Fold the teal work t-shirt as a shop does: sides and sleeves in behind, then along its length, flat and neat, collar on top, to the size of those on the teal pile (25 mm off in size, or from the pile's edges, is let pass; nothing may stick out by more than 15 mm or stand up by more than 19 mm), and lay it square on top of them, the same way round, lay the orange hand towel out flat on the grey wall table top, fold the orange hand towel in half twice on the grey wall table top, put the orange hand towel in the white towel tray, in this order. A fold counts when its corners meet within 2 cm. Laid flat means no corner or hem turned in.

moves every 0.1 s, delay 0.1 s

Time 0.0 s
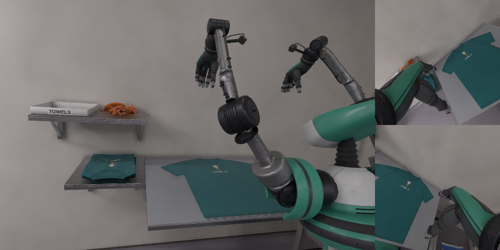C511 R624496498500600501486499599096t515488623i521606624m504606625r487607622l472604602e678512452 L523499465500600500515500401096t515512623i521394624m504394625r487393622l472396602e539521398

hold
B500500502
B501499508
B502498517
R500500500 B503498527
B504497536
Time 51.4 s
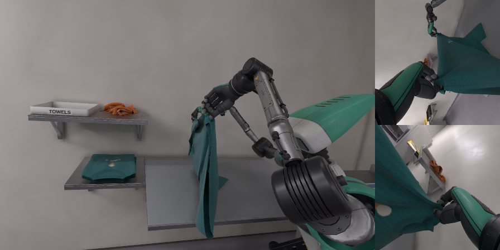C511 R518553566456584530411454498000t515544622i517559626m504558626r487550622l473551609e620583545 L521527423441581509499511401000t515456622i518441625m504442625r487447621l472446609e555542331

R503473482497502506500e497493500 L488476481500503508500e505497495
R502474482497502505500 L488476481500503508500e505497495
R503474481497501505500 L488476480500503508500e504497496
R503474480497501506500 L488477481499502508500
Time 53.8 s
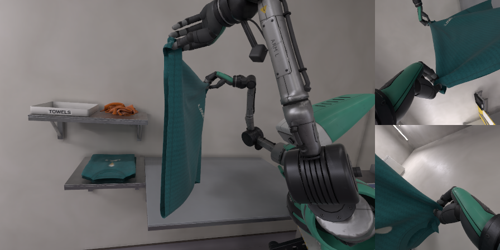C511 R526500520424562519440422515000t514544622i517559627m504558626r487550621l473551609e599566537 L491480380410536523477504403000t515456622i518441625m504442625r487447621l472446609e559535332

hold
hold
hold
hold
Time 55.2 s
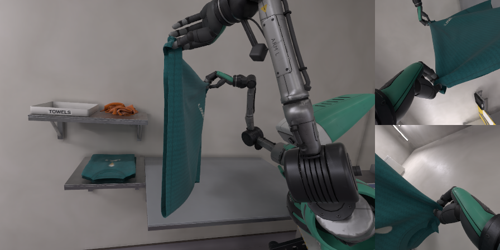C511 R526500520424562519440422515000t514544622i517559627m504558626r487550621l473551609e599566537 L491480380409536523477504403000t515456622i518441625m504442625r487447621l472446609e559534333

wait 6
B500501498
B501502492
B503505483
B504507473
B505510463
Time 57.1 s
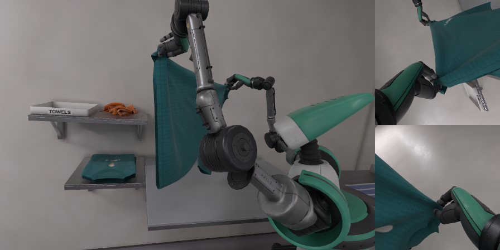C511 R560500545436562546449422536000t514544622i517559627m504558626r487550621l473551609e631566534 L476480428424536554443504418000t515456622i518441625m504442625r487447621l472446609e524534356

B514523412
B514524412
B514524413
B513523414
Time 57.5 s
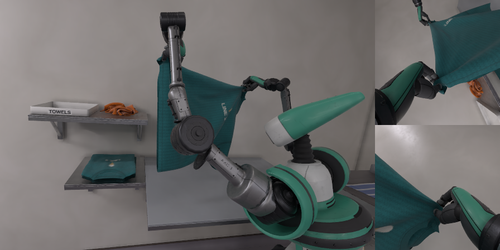C511 R586500553449562560460422548000t514544622i517559627m504558626r487550621l473551609e652566526 L476480460440536571425504434000t515455622i518441625m504442625r487447621l472446609e505534379

B513522417
B512521421
B512520426
B511518431
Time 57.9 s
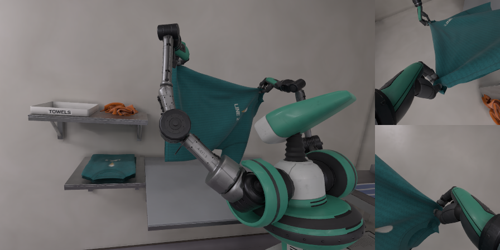C511 R611500556464562570472422556000t514544622i517559627m504558626r487550621l473551609e670566513 L483480490458536583412504453000t516455622i518441625m504442625r487447621l472446609e493534404

B510516438
B508514446
B506513454
B505510463
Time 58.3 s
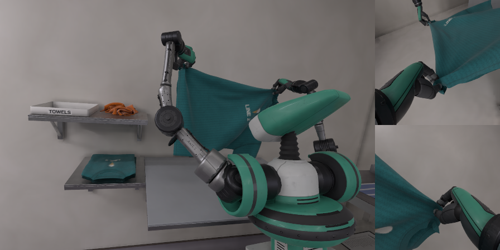C511 R630500554477562575482422560000t514544622i517559627m504558626r487550621l473551609e681566501 L492480511472536589405504469000t516455622i518441625m504442625r487447621l472446609e488534426

Rm501488494 B504508472
B503505482
hold
hold
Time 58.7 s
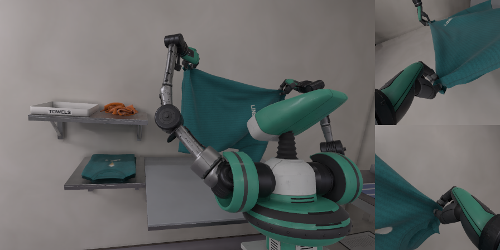C511 R637500552482562576486422561000t514544622i517559627m504558626r487550621l473551609e686566495 L497480519479536591403504476000t516455622i518441625m504442625r487447621l472446609e486534436

hold
hold
hold
hold
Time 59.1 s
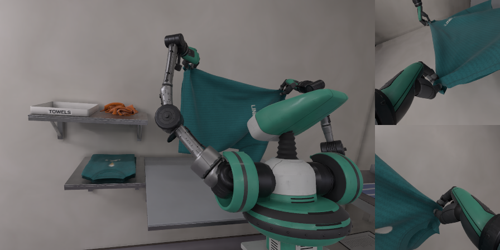C511 R638500552482562576486422561000t514544622i517559627m504558626r487550621l473551609e686566494 L497480519479536591403504476000t516455622i518441625m504442625r487447621l472446609e486534436

hold
R500500500
L500500500
Re503499497 Le496500498
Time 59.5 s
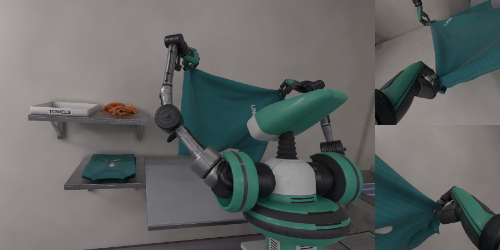C511 R637500552482562576486422561000t514544622i517559627m504558626r487550621l473551609e686566494 L497480519479536591403504476000t516455622i518441625m504442625r487447621l472446609e486534436

R500500500
R501500499e507497493 Le492497494
Re508498492 L500502499e491498493
Re509494490 Le490496490
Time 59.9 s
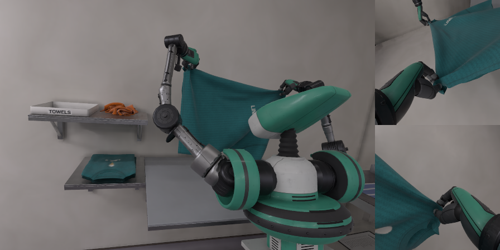C511 R637500552482562576486422561000t514544622i517559627m504558626r487550621l473551609e687565493 L497480519478536591403504476000t516455622i518441625m504442625r487447621l472446609e485534435

Re509496490 Le490497491
Re510493488 Le491495490
R500501500e511492486 Le491494489
Re511492485 Le491493488
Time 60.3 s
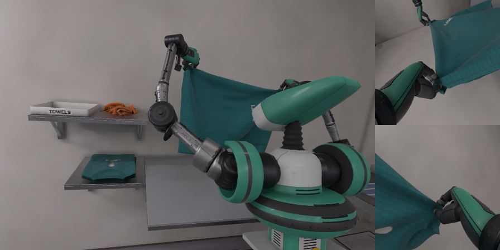C511 R637500552482562576486422560000t514544622i517559627m504558626r487550621l473551609e691563489 L497480519478536591403503476000t516455622i518441625m504442625r487447621l472446609e481532431

R501501499e511491484 Le491492487
Re512490483 Le491491486
Re512488483 L499501500e492491485
Re510488484 Le493491486
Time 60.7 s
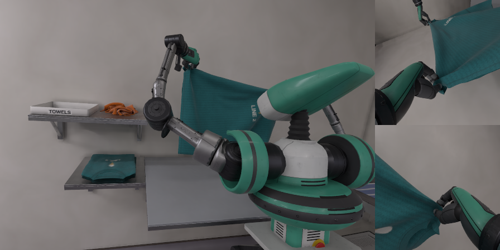C511 R638500552482562576486422560000t514544622i517559627m504558626r487550621l473551609e696559483 L497480519478536591403503476000t516455622i518441625m504442625r487447621l472446609e478529426

Re510487484 Le494490487
Re510487484 Le494490487
R501500499e510487484 L500500499e495490487
Re509487485 Le495489487
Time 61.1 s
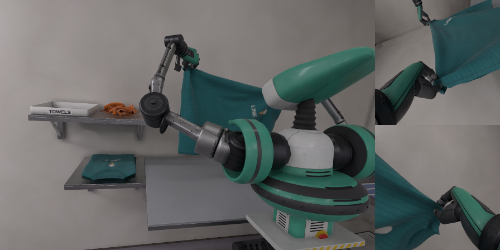C511 R637500552482562576486422560000t514544622i517559627m504558626r487550621l473551609e700554476 L497480519478536591403504476000t516455622i518441625m504442625r487447621l472446609e475525420

Re509486485 L499499499e496489487
Re508486486 Le496489488
R501500499e508486486 Le496489488
Re507485486 Le497489489
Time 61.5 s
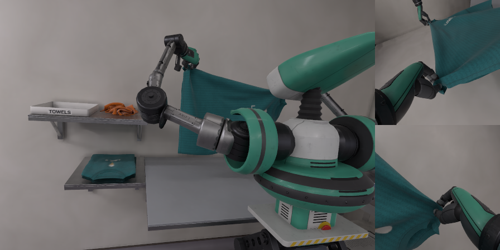C511 R637500552482562576485422560000t514544622i517559627m504558626r487550621l473551609e704549470 L497480519478536591403504476000t516455622i518441625m504442625r487447621l472446609e474521415

Re507484486 Le497488488
Re507483486 L500499499e497487488
Re507482486 Le497486487
Re506484488 Le498488490
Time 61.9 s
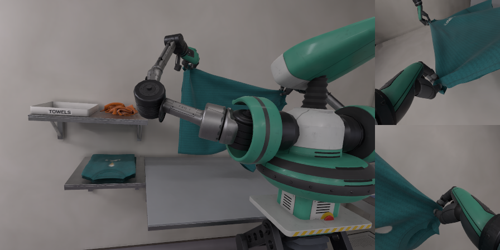C511 R637500552482562576485422560000t514544622i517559627m504558626r487550621l473551609e707542465 L497480519478536591403503476000t516455622i518441625m504442625r487448621l472446609e472516411

Re504488491 L500499500e498491492
R501500500 Le499494495
hold
Re501496498
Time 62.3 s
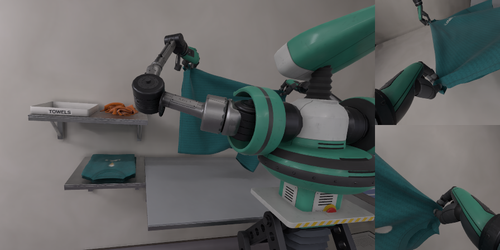C511 R638500552482562576485422560000t514544622i517559627m504558626r487550621l473551609e709537461 L497480519478536591403504476000t516455622i518441625m504442625r487447621l472446609e472511407

hold
R500497499
hold
R500498499500500501500
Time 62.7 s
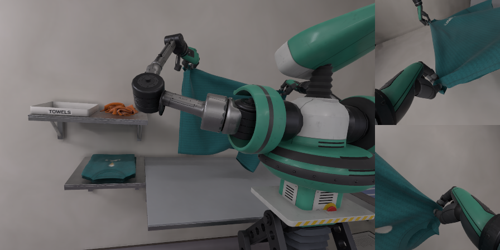C511 R638500552482562576485422561000t514544622i517559627m504558626r487550621l473551609e709536460 L497480519479536591403503476000t516455622i518441625m504442625r487447621l472446609e472511406

hold
hold
hold
hold
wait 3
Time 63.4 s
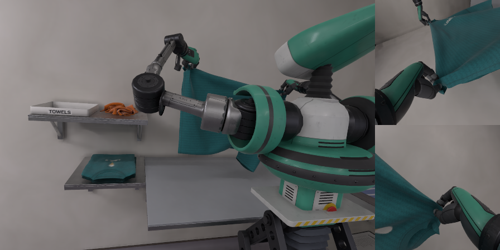C511 R637500552482562576486422561000t514544622i517559627m504558626r487550621l473551609e709536460 L497480519479536591403504476000t516455622i518441625m504442625r487447621l472446609e472511407

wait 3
R500500501500501500500 L499499502501500499500
R500500504501501500500 L498499506501500498500
R498500510 L497500512502499495500
R497500517502500500500 L497500518503497493500
R495500524503500500500 L495500524503496490500
